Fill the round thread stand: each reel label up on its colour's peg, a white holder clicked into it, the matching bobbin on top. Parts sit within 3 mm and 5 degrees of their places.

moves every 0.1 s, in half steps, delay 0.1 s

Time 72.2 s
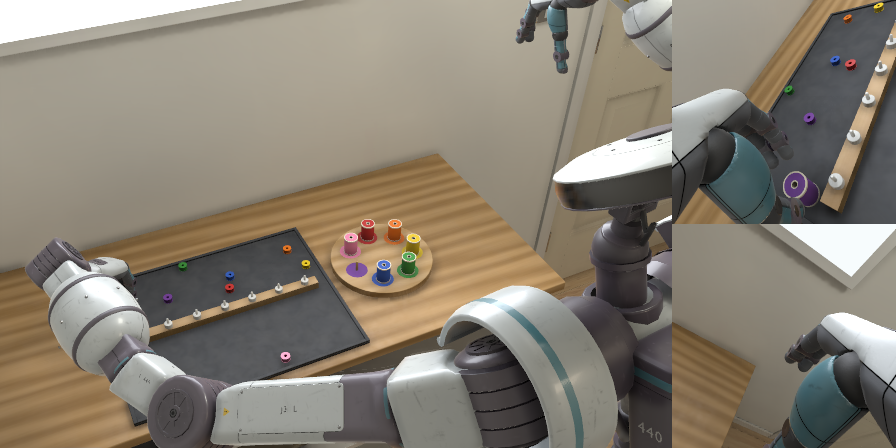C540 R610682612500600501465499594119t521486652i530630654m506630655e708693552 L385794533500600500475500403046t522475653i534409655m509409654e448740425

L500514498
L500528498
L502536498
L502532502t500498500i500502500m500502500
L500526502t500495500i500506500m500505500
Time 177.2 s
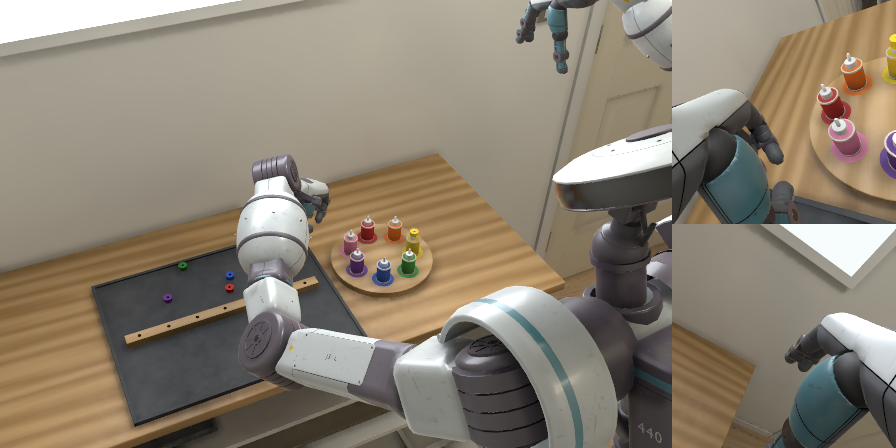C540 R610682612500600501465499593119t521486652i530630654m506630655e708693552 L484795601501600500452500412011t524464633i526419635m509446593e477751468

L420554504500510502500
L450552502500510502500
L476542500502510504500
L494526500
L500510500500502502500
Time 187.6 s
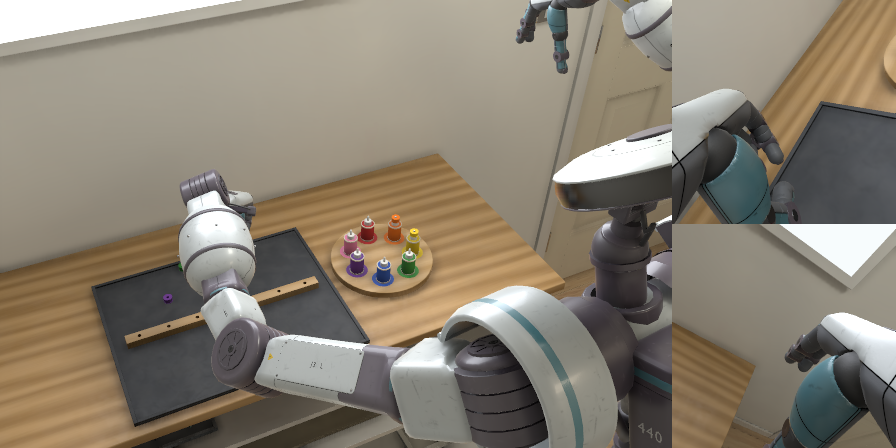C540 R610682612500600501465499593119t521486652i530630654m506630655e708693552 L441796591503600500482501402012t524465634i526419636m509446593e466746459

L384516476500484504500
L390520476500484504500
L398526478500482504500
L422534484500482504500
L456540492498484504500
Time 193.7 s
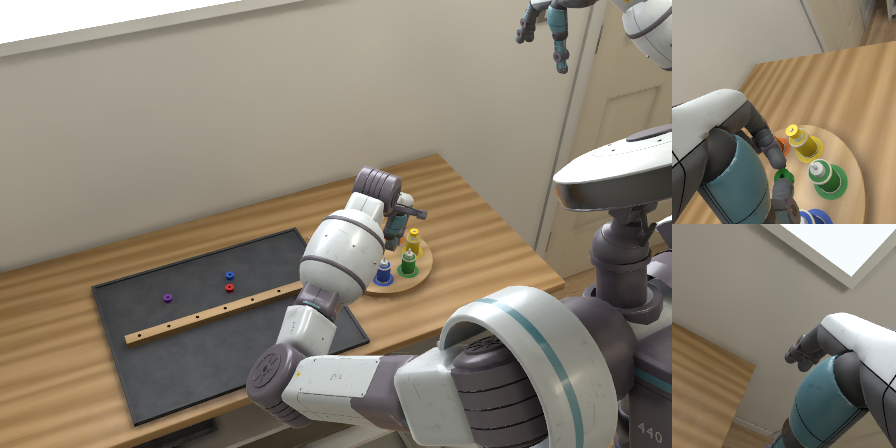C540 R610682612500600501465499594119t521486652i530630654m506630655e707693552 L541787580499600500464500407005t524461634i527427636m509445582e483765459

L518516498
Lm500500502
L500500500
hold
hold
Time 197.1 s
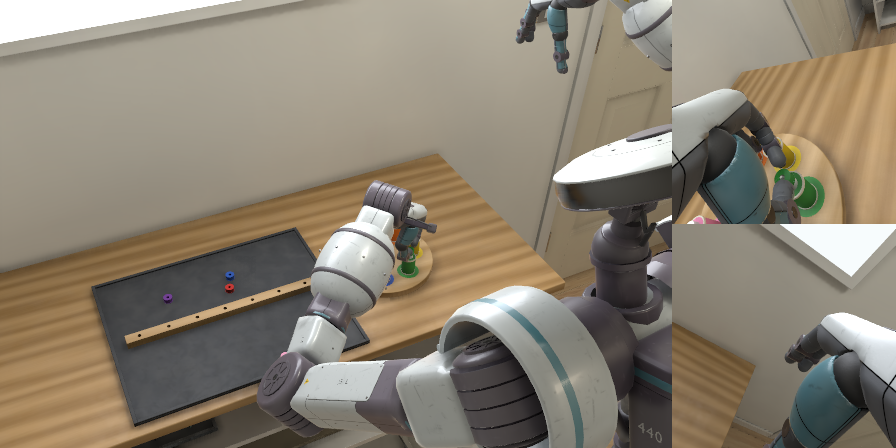C540 R610682612500600501465499593119t521486652i530630654m506630655e708693552 L546794581503600502461503408011t524465634i527422636m509445588e485769457

Lm500500504
hold
L498488500500502500500
L496468500
L472458498500504500500
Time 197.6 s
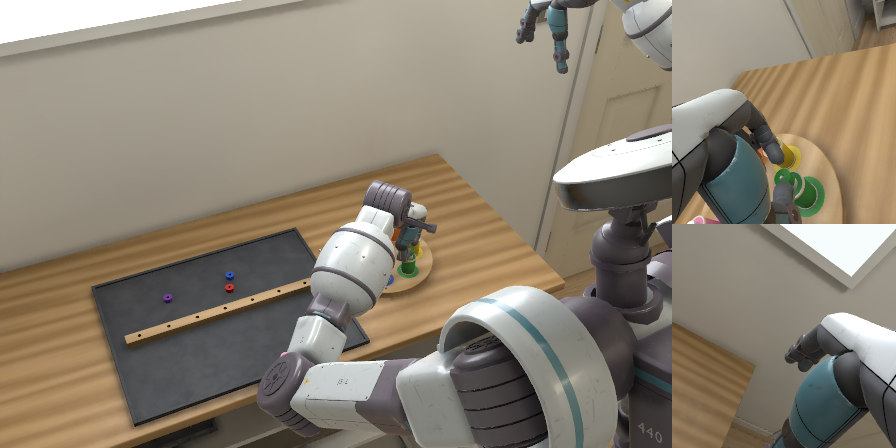C540 R610682612500600501465499593119t521486652i530630654m506630655e708693552 L546793581503600502461503408012t524465634i526420636m509446593e484768458

L434466492500504502500
L400482486498504502500
L384494484498504500500
L380500484
L380502484500504500500
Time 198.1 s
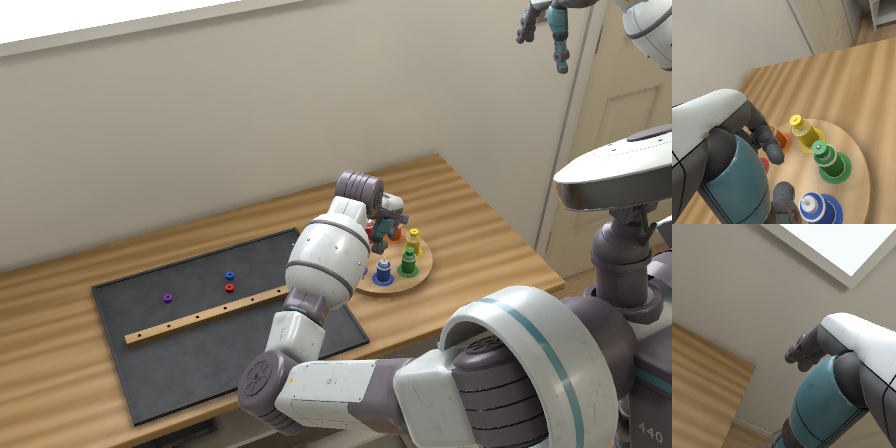C540 R610682612500600501465499593119t521486652i530630654m506630655e708693552 L525787578502600501458502409012t524465634i526420636m509446593e473763451

L384506484
L382510484498504502500
L382516484498504502500
L382518484
L384522484500504500500e470480472
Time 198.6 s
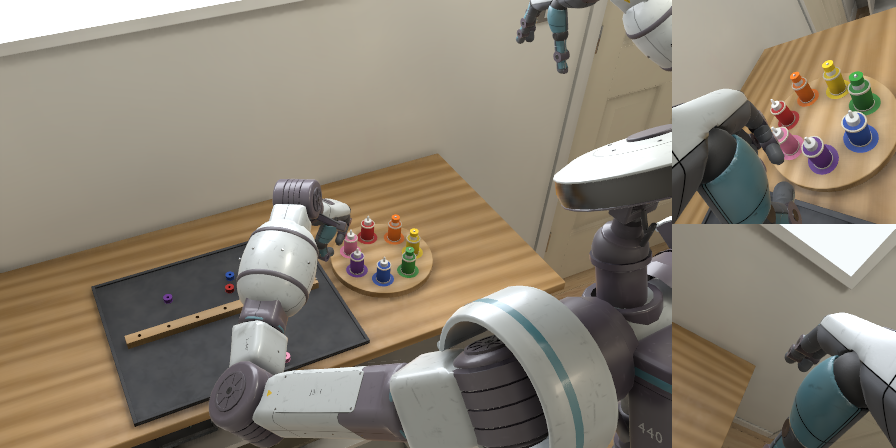C540 R610682612500600501465499594119t521486652i530630654m506630655e708693552 L495789574501600501455501411012t524465634i526420636m509446593e464758442

L384522484
L382520486500504502500
L386522486
L386524484498504502500
L384524484
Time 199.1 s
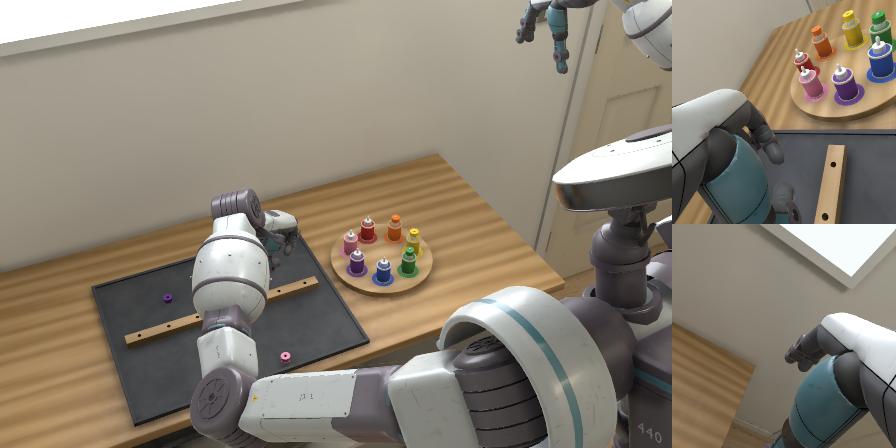C540 R610682612500600501465499593119t521486652i530630654m506630655e707693552 L465795571501600501452501412012t524465634i526420636m509446593e459753438

L388526486500504502500
L398534486500504502500
L424540488500504502500
L456542494
L482534498500502502500
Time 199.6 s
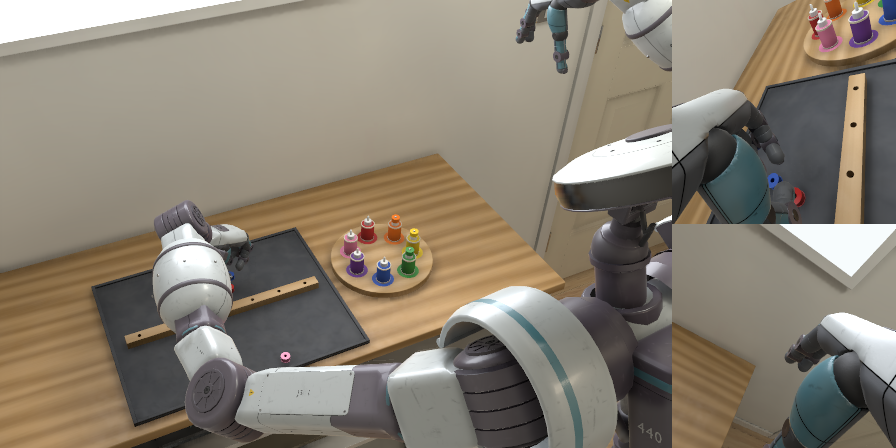C540 R610682612500600501465499593119t521486652i530630654m506630655e707693552 L441802567501600501449501414012t524465634i526420636m509446593e459751440

hold
hold
hold
hold
L500502500
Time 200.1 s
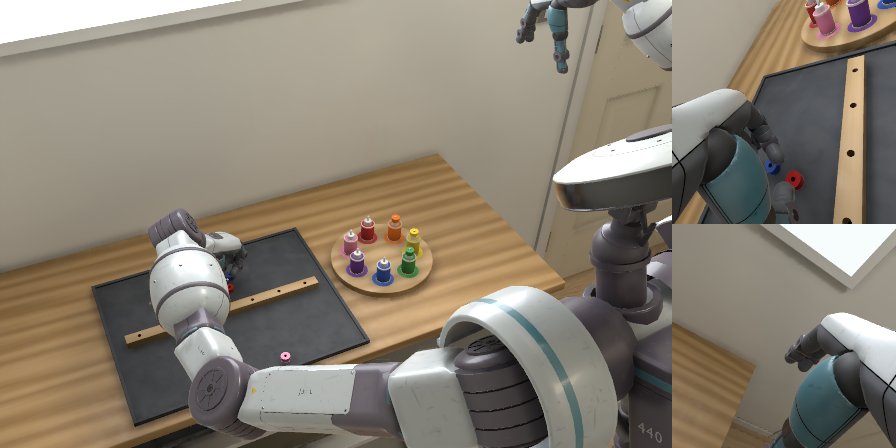C540 R610682612500600501465499593119t521486652i530630654m506630655e707693552 L439806567500600501448501415012t524465634i526420636m509446593e459751441

hold
L500502500
hold
hold
L504512500
L506524500
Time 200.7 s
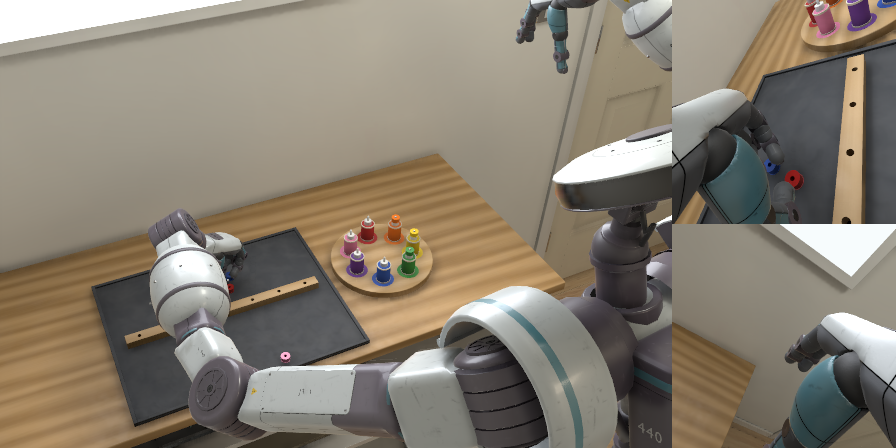C540 R610682612500600501465499593119t521486652i530630654m506630655e707693552 L439807567500600501448501414012t524465634i526420636m509446593e460752441

L506526500
L502518500
L502510502
L502508500
L500504500
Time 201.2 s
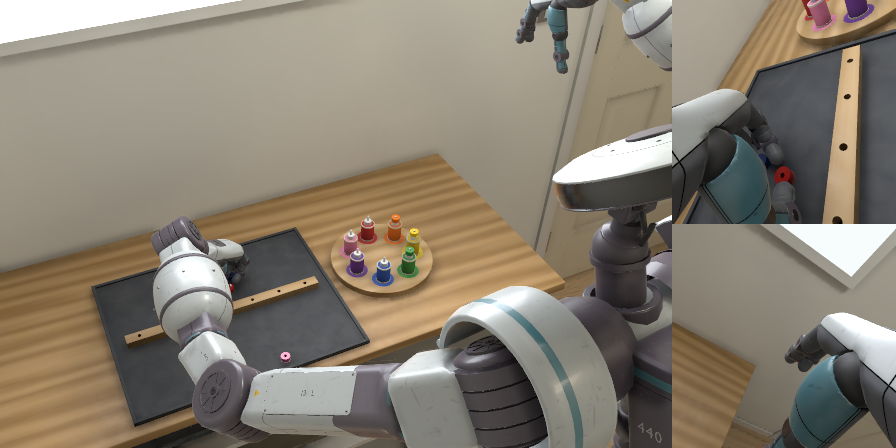C540 R610682612500600501465499593119t521486652i530630654m506630655e707693552 L440812567500600501448501414012t524465634i526420636m509446593e461753442

hold
hold
Lt500498500i500502500
Lt500495500i500506500
hold
Li501506500
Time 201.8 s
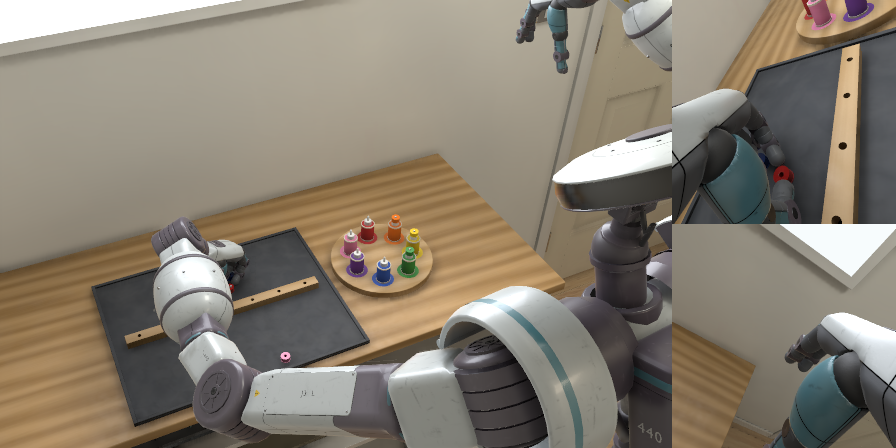C540 R610682612500600501465499593119t521486652i530630654m506630655e707693552 L440812567500600501448500414006t524461634i526424636m509446593e461754442

Lt500502499i500501499
Lt500500498i500502498m500500499
Lt500498498i500503498m500501496
hold
Lt501497500m500500496
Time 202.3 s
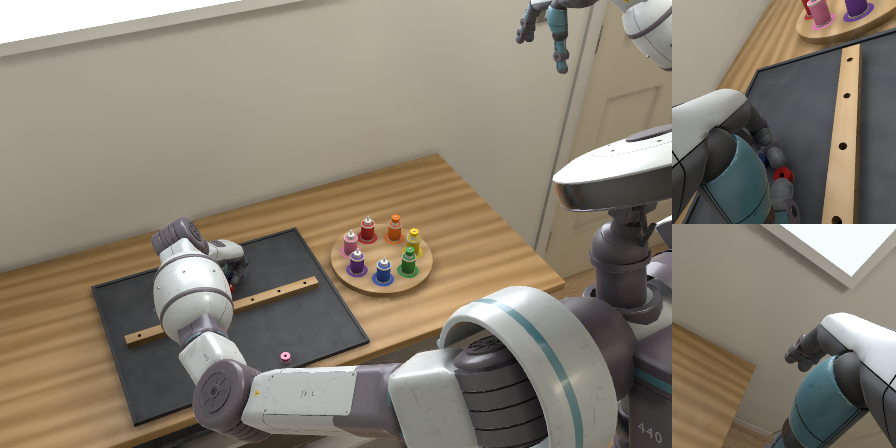C540 R610682612500600501465499593119t521486652i530630654m506630655e707693552 L440812567500600501448500414005t524461632i527426635m509446589e461753442

Li501503499m500500496
Lm500500496
L500498500m500500496
L500478500500502500500m500500496e492486500
L504454502t500497499i500504499e486478498
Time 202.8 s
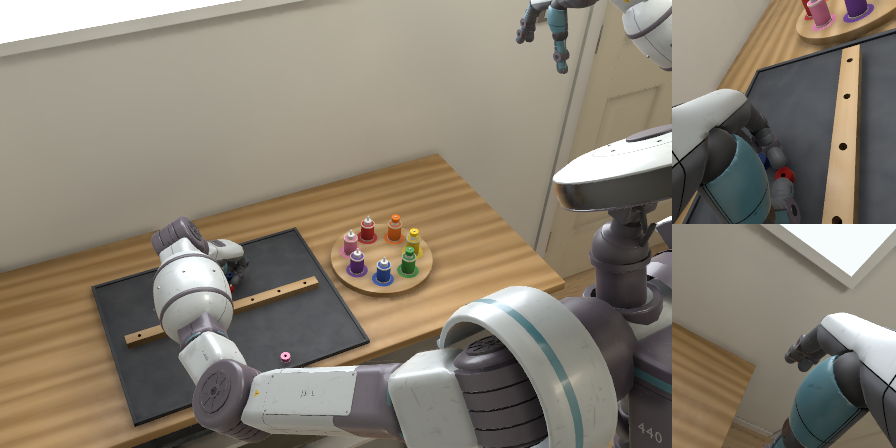C540 R610682612500600501465499593119t521486652i530630654m506630655e707693552 L440811567500600500448500415004t525461633i527427635m509446583e460753441

L520428512500502500500t500496499m500499498e486474502
L544424522498504500500e492482510
L570434540e504490524
L590454552500502500500e514498534
L604474556500502500500e524502540
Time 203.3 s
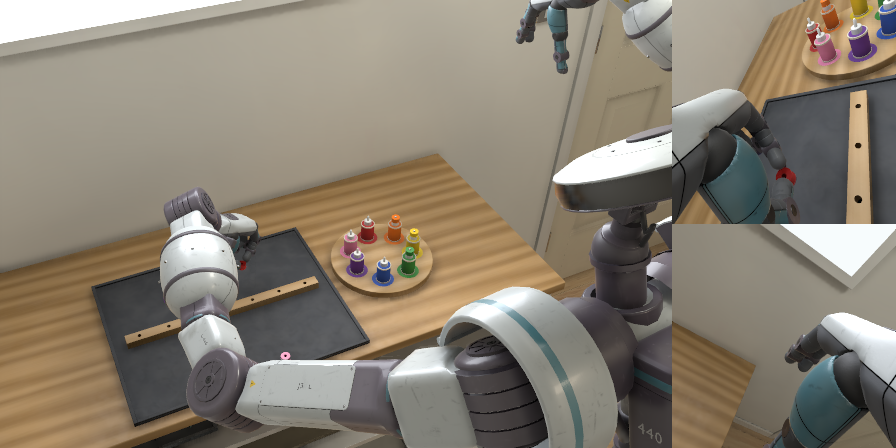C540 R610682612500600501465499594119t521486652i530630654m506630655e707693552 L453794574500600500446500416004t524461633i527427636m509445581e460749445

L606478558500504500500e528504544
L606482556e530504548
L606484556500504498500
L606480558
L604480558500502500500
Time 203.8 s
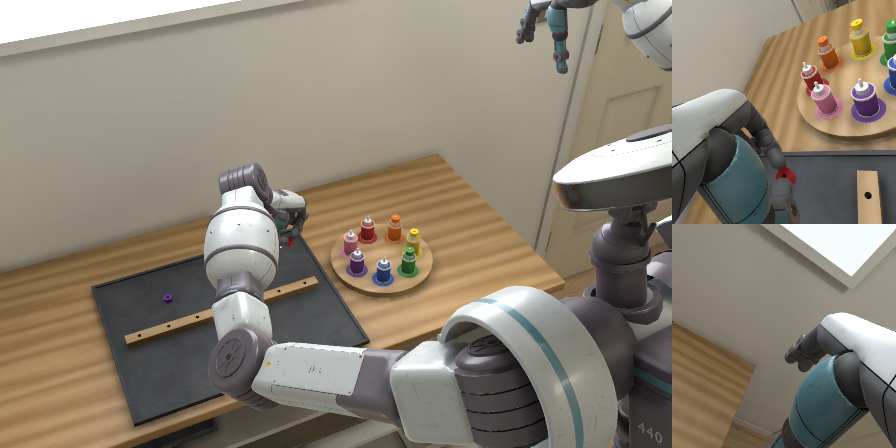C540 R610682612500600501465499594119t521486652i530630654m506630655e707693552 L480789588500600500443500418004t524461633i527427636m509445581e468749458

L606484556500502500500
L606486556502504500500
L606490556
L604492556500502500500e548490558
L600496554500502500500e550488558
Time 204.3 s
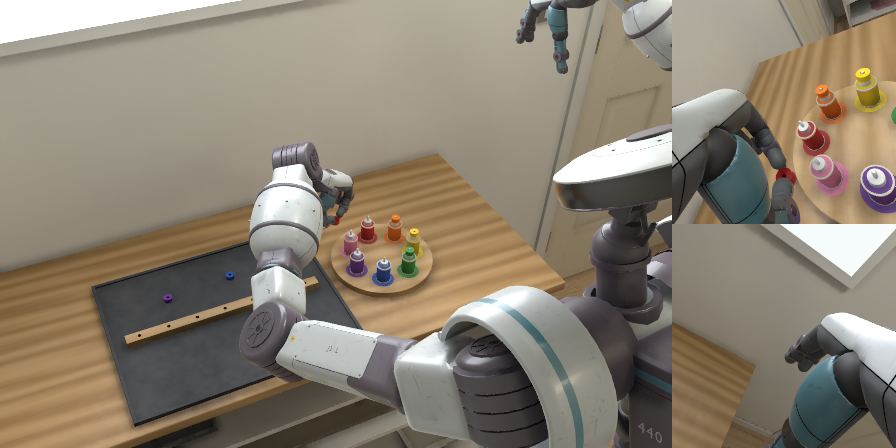C540 R610682612500600501465499594119t521486652i530630654m506630655e707693552 L507786603500600500442500419004t524461633i527427636m509445581e480749473

L592504550502504500500e550492550
L568514536
L540520522502502500500
L516516510500502500500
hold
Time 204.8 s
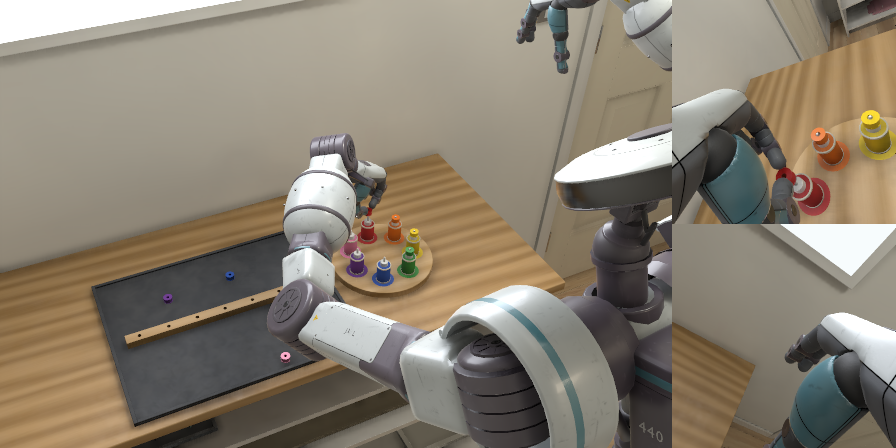C540 R610682613500600501465499594119t521486652i530630654m506630655e708693552 L523789611500600500440500420004t524461633i527427636m509445581e489748482

L500500500
hold
hold
hold
L500498500
hold
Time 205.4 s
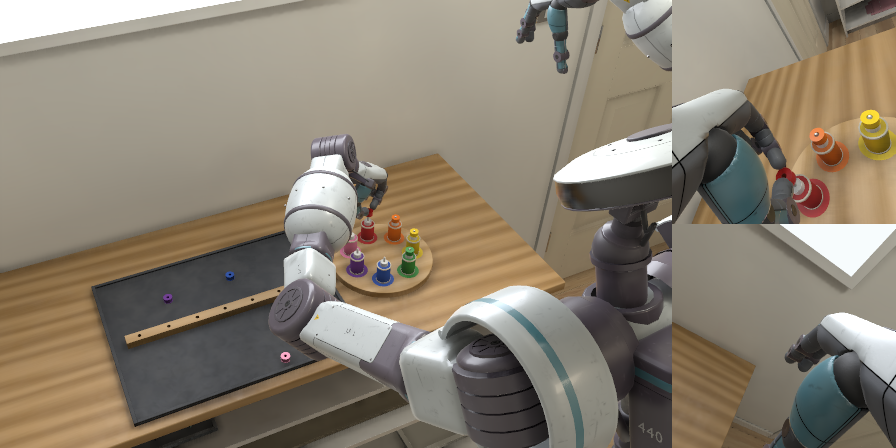C540 R610682612500600501465499593119t521486652i530630654m506630655e708693552 L523789611500600500439500420004t524461633i527427636m509445581e490748482

hold
hold
L498502500498500494500
L496504500494500488500
L496506502
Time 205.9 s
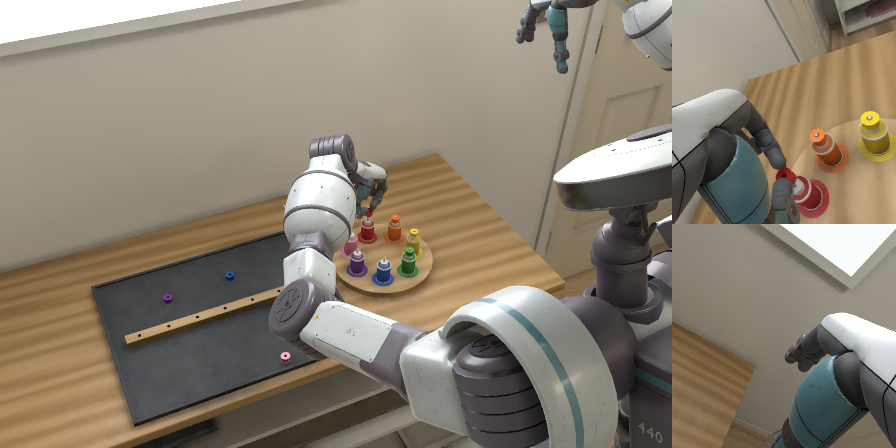C540 R610682612500600501465499593119t521486652i530630654m506630655e708693552 L522789611504600498439501420004t524461633i527427636m509445581e490748482

L500508504
L500508504
L500510502
L500510500
L500512500
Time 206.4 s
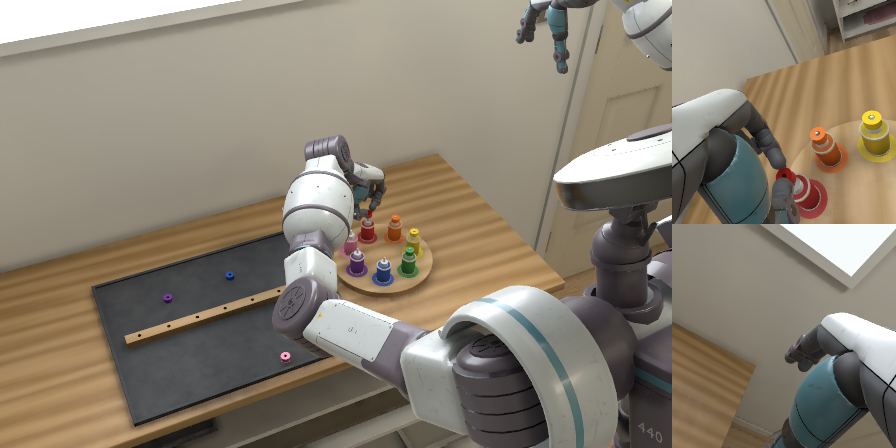C540 R610682612500600501465499593119t521486652i530630654m506630655e708693552 L522791611505600497439501420004t524461633i527427636m509445581e491748483

L500512500
L500510500
L500510500
L500506500
hold
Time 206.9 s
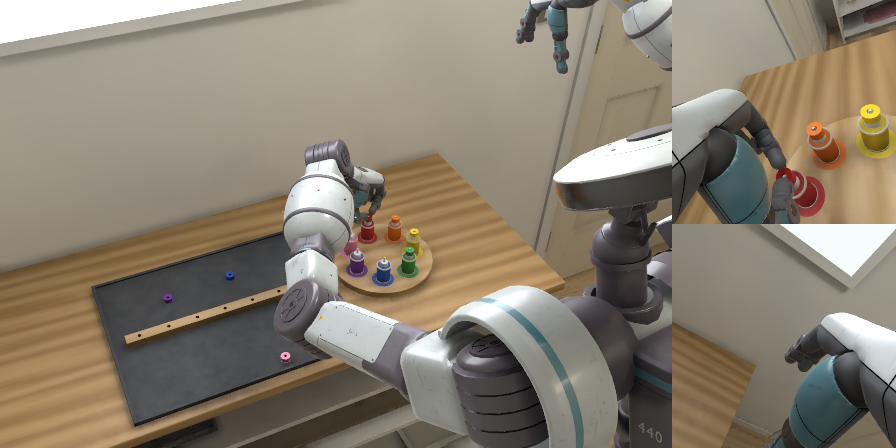C540 R610682612500600501465499593119t521486652i530630654m506630655e708693552 L522794611505600497439501420004t524461633i527427636m509445581e492749483

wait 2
Lt501498499i500502499
Lt500499500i500501500
Lt500501500i500499500
hold
Lt500502500i500498500
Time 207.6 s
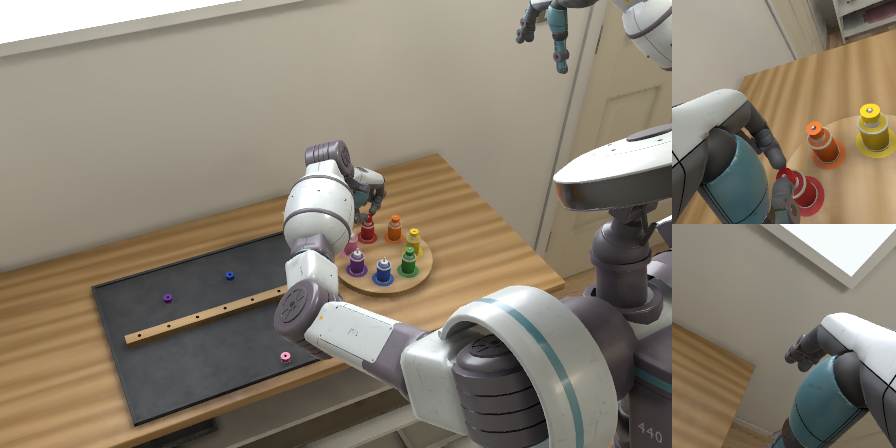C540 R610682612500600501465499593119t521486652i530630654m506630655e708693552 L522794611505600497439501420005t524461634i527427636m509445581e492749483

Lt500504500i499494500m500501505
Lt500504500i499493500m500500507
Lt500502500m500500508
Lm500500506
Lt500499500m500500504
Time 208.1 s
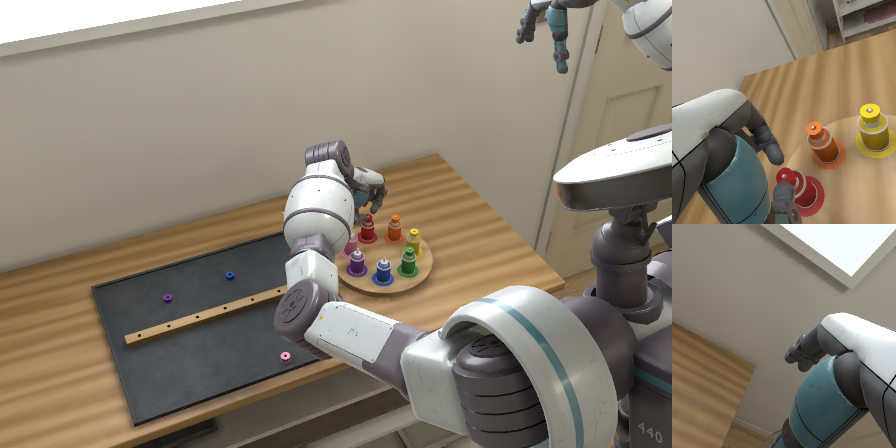C540 R610682612500600501465499593119t521486652i530630654m506630655e708693552 L522794611505600497439501420012t524465633i526419636m509446589e492749483

L500488500500498500500
L498468500500496500500m500500502
L478458492500494502500
L444466476500492502500
L412484462500492500500
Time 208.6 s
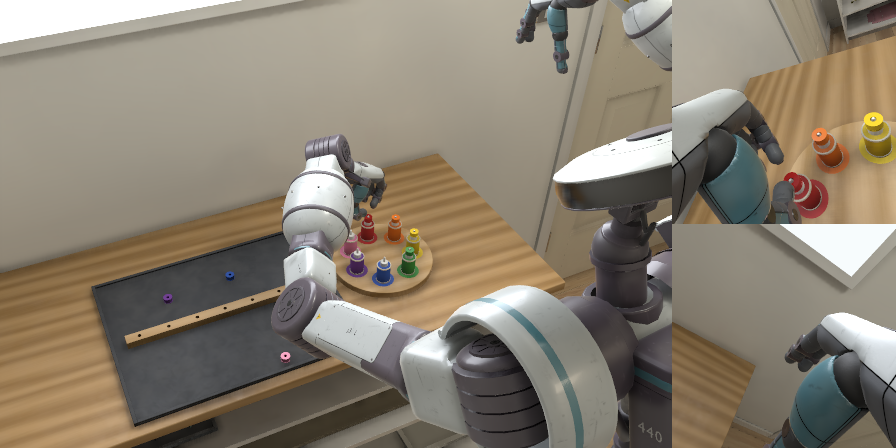C540 R610682613500600501465499593119t521486652i530630654m506630655e708693552 L520788610504600497442500419011t524464633i526419636m509446593e488747480

L398496456500492500500
L394506456500494500500e446502450
L394514456500494502500e450500450
L394518458500494502500e456502450
L396518458500492502500e462502452
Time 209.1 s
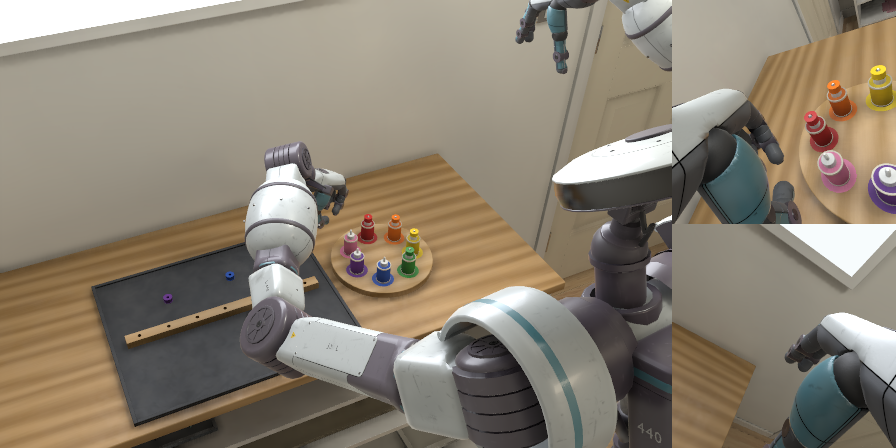C540 R610682612500600501465499593119t521486652i530630654m506630655e708693552 L493789600503600498447500415011t524464633i526419636m509446593e475748468

L396524456500492502500e464502454
L394522456500494502500
L394520456502494502500
L396522456500494502500
L396524456500492502500
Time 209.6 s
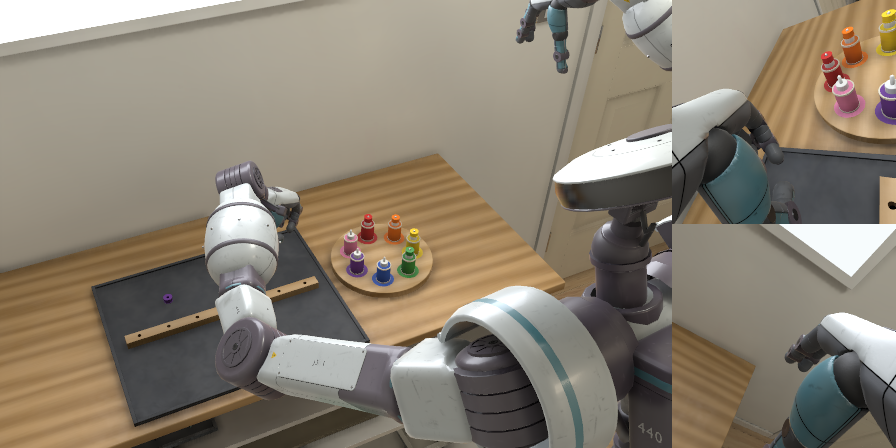C540 R610682612500600501465499593119t521486652i530630654m506630655e708693552 L466794589502600499453500412011t524464633i526419636m509446593e466749456

L396520458500492502500
L402528460500492502500
L410532464500494502500
L432540472500494502500
L460542484502492504500
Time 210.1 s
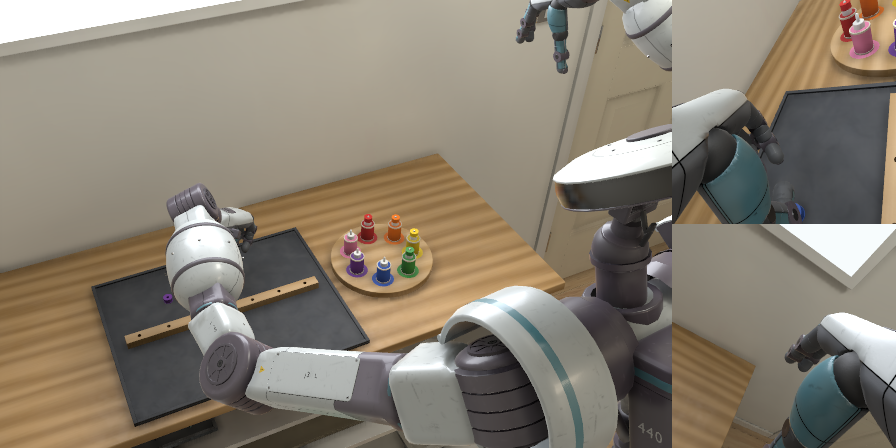C540 R610682612500600501465499593119t521486652i530630654m506630655e708693552 L442801579501600500458500409011t524464633i526419636m509446593e463748451

L486534492
L498516498
Le496494498
hold
hold
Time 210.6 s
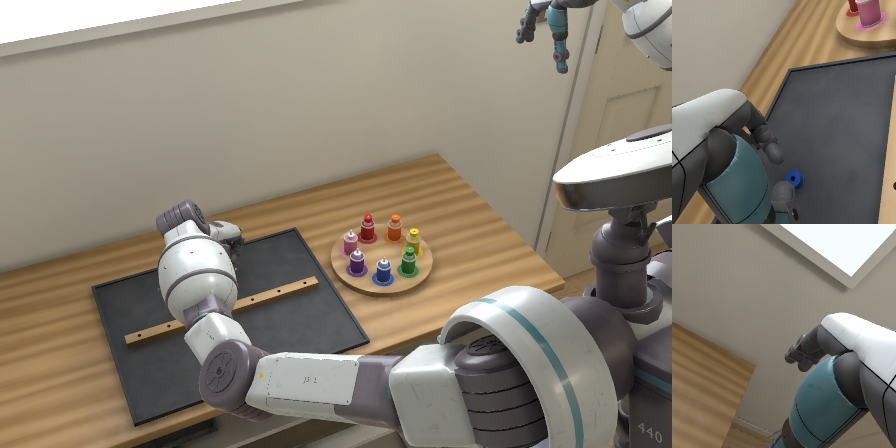C540 R610682612500600501465499593119t521486652i530630654m506630655e708693552 L438806577500600500461500408011t524464633i526419636m509446593e462749449

L500502500
hold
L500502500
L504512500
L508522500
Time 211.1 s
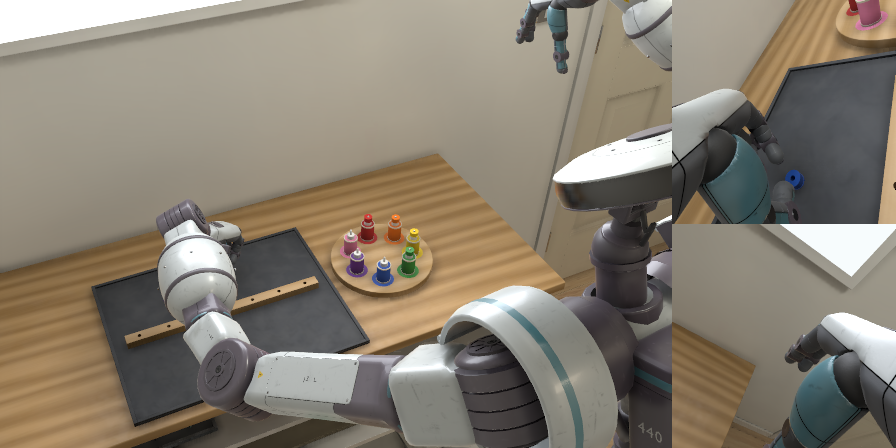C540 R610682612500600501465499593119t521486652i530630654m506630655e708693552 L438807577499600500461500408011t524464633i526419636m509446593e463750449

L506524500
L502518500
L500512500
L500510500
hold
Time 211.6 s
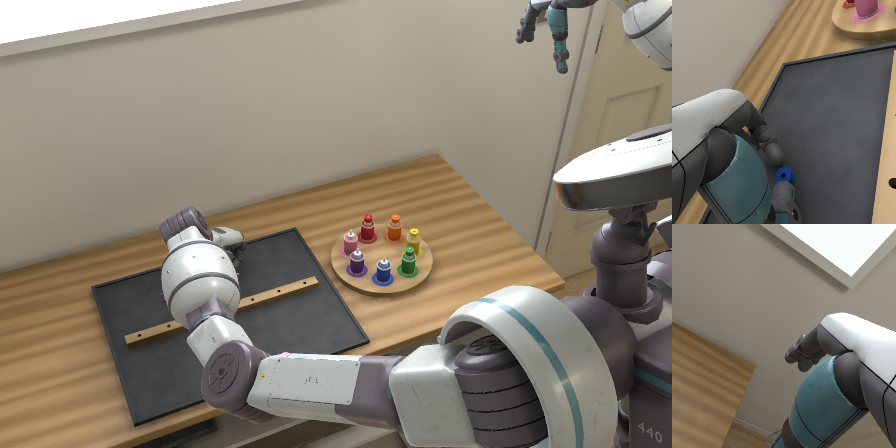C540 R610682612500600501465499593119t521486652i530630654m506630655e708693552 L439811577500600500461500408011t524464633i526419636m509446593e464751450

hold
hold
Lt500497500i500504500
Lt500496500i501506500
hold
Lt500498500i501506500
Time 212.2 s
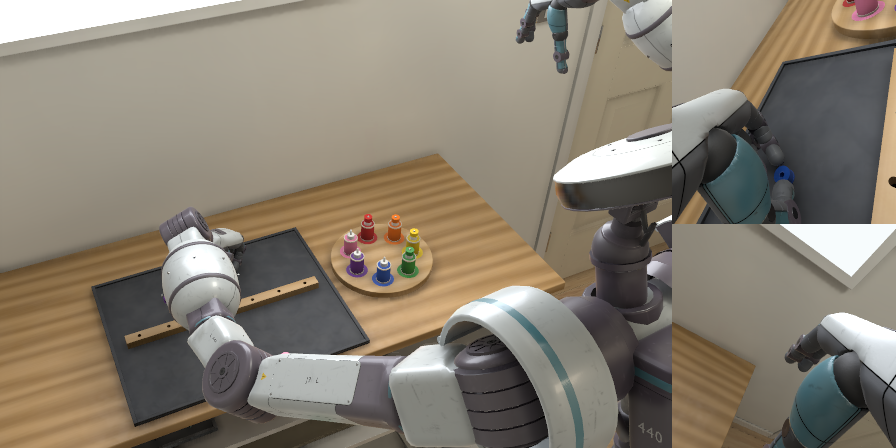C540 R610682612500600501465499593119t521486652i530630654m506630655e708693552 L439812578499600500461500408006t524461633i526423636m509446593e464751450

Lt500501500i501506500
Lt500501499i500502499m500500499
Lt500498498i500502498m500500496
Li500500498
Lt501495499i501503499m500500496
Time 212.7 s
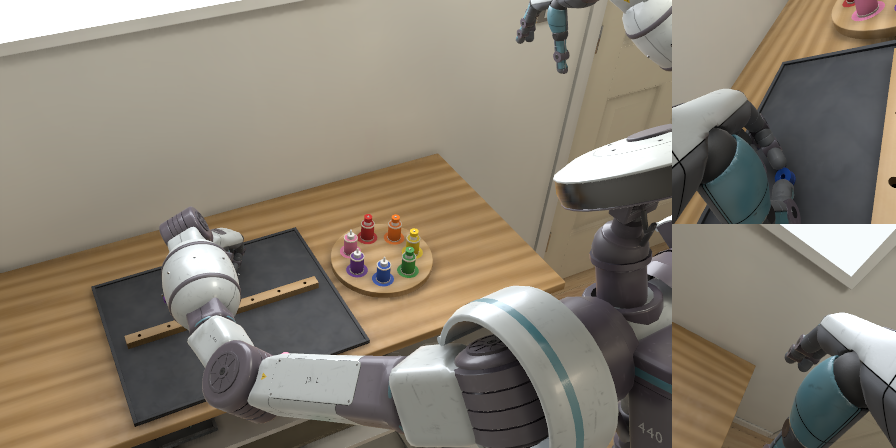C540 R610682612500600501465499593119t521486652i530630654m506630655e708693552 L439812577499600500461500408005t524462633i527427635m509446591e464751450

Lm500500496
Lm500500496
Lm500500496
Lm500500496
L500490500m500500496
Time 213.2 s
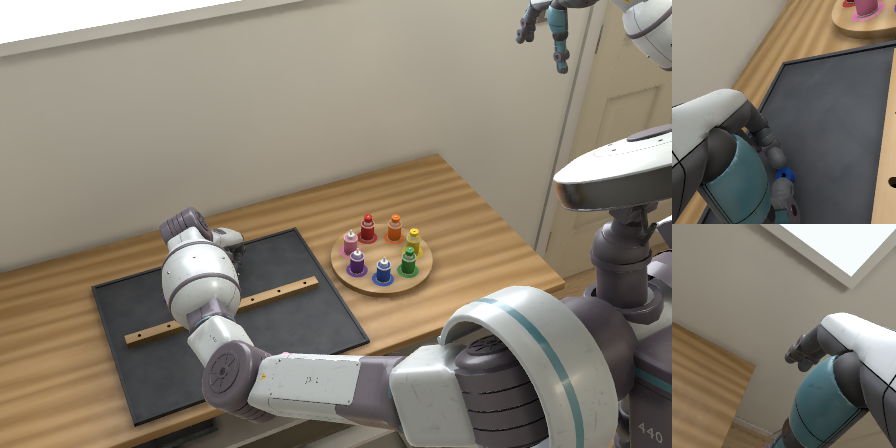C540 R610682612500600501465499593119t521486652i530630654m506630655e708693552 L439811577499600500461500408004t524461633i527427635m509446584e464751450

L500468500
L512442500500502500500
L532422500
L560424498500502500500
L588442498
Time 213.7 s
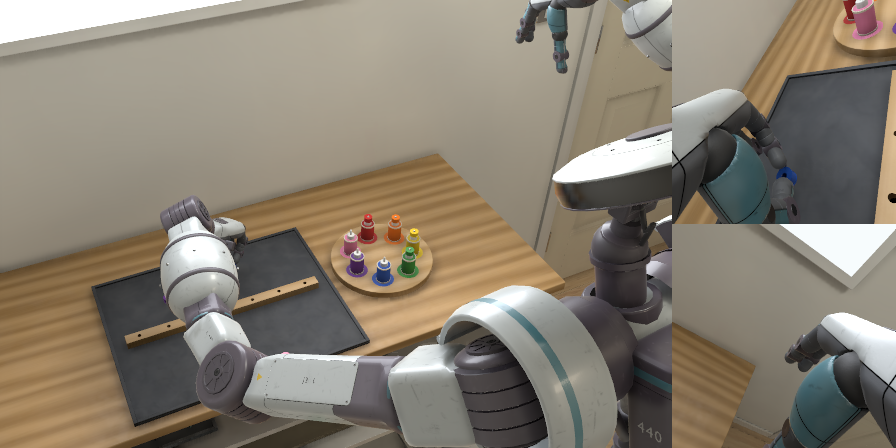C540 R610682612500600501465499593119t521486652i530630654m506630655e707693552 L443799577499600501460500408004t524460633i527427636m509446581e461749446

L608466496498504498500e496512478
L616478496e500514484
L616482496500504498500
L618482496
L618482496
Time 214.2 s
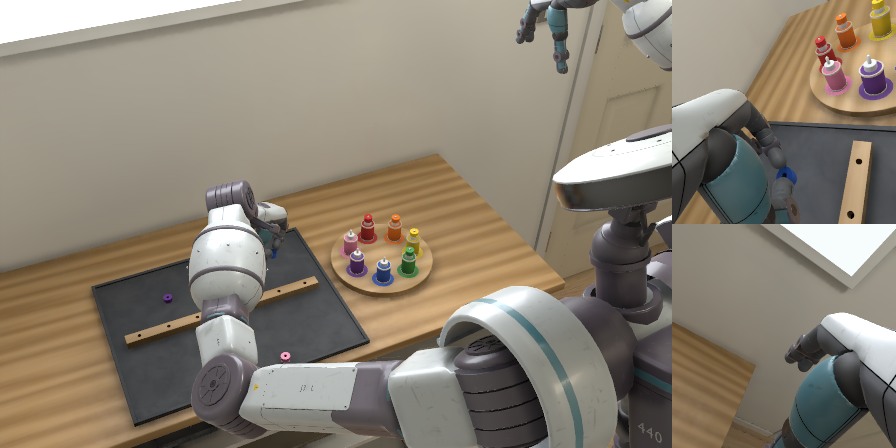C540 R610682613500600501465499593119t521486652i530630654m506630655e707693552 L471791576499600501458500409004t524460633i527427636m509446581e461753442

L618482496500502498500
L618484496500504500500
L618486496
L618488496498504498500
L618490496
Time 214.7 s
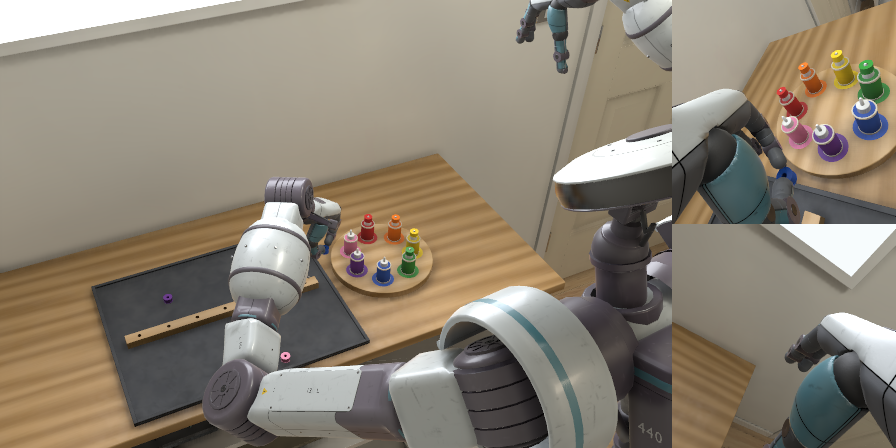C540 R610682612500600501465499593119t521486652i530630654m506630655e707693552 L501787575499600501456500410004t524460633i527427636m509446581e466758445

L614496496
L608502496500502500500e528516524
L588508498500504500500
L560518498
L530520498500502498500
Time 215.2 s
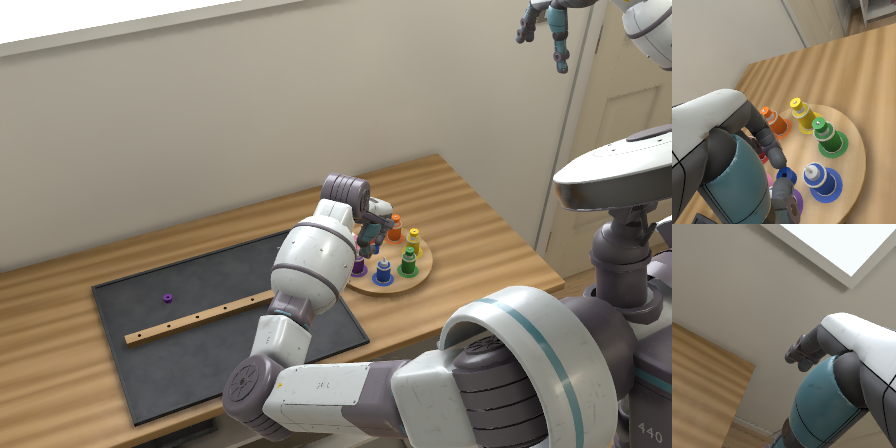C540 R610682612500600501465499594119t521486652i530630654m506630655e707693552 L527787574499600500454500411004t524460633i527427636m509446581e473762450

L512512500
hold
L500500500500500500500
hold
hold
L498502498500500498500
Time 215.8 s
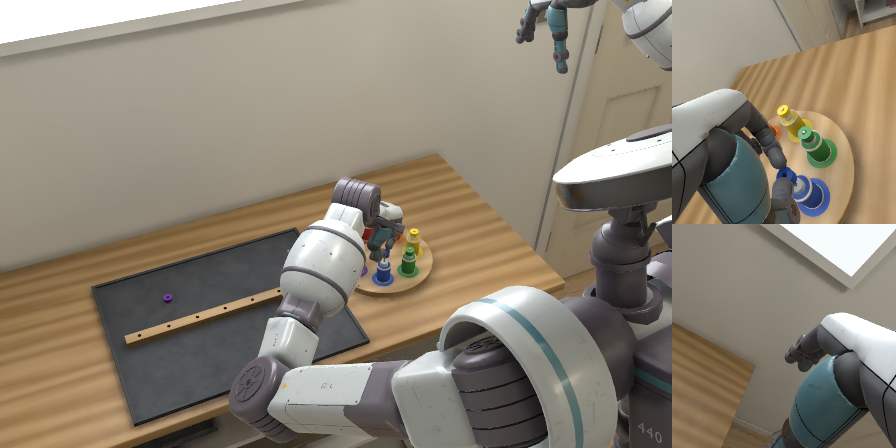C540 R610682612500600501465499593119t521486652i530630654m506630655e708693552 L530789573500600500453500412004t524460633i527427636m509446581e474763450

L496504500500500496500
L496508500
L500508502
L502510504
L502508504
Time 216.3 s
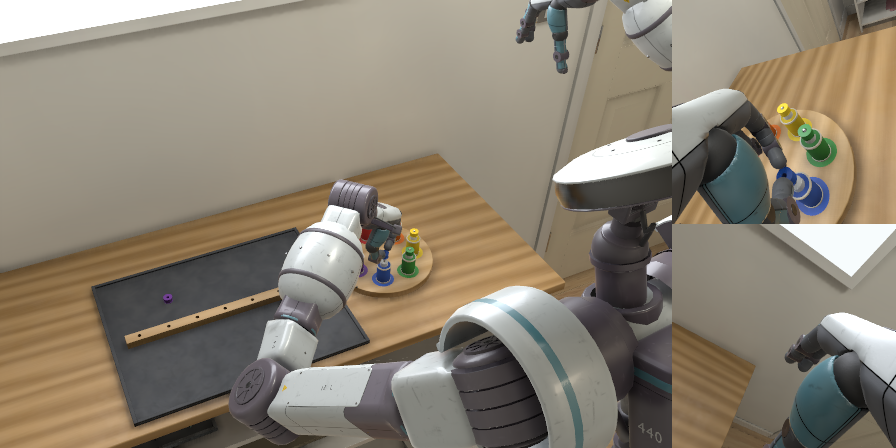C540 R610682612500600501465499593119t521486652i530630654m506630655e707693552 L530790574502600500453501412004t524460633i527427636m509446581e474764450

L500510500
L500512498
L500512498
L500510500
L500506500
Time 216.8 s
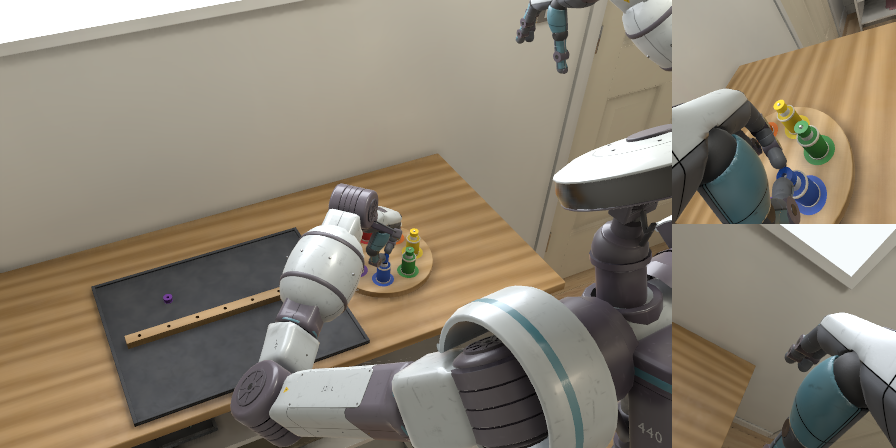C540 R610682612500600501465499593119t521486652i530630654m506630655e707693552 L530793574502600500453501412004t524460633i527427636m509446581e475765449

L500506500
hold
hold
hold
Lt500498499i500502499
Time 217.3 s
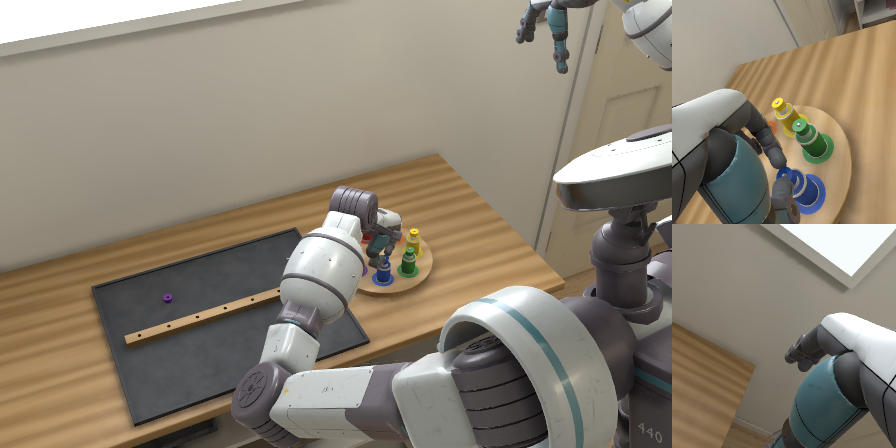C540 R610682612500600501465499593119t521486652i530630654m506630655e708693552 L530794574502600500453501412004t524460633i527427636m509446581e475765449

Lt500501500i500501500
Li500499500
Lt500501500
Lt500501500i500498500
Lt500504500i499494500m500500505
Lt500504500i499493500m500500508
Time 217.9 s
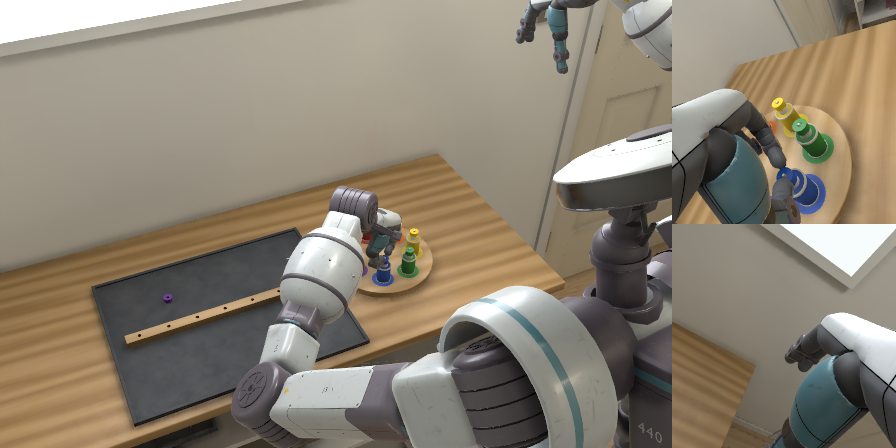C540 R610682612500600501465499593119t521486652i530630654m506630655e708693552 L530794574502600500453501412007t524462633i527424636m509446582e475765449

Lt500502500m500500508
Lm500500506
hold
L500488500500502500500m500500503
L498466500500508500500
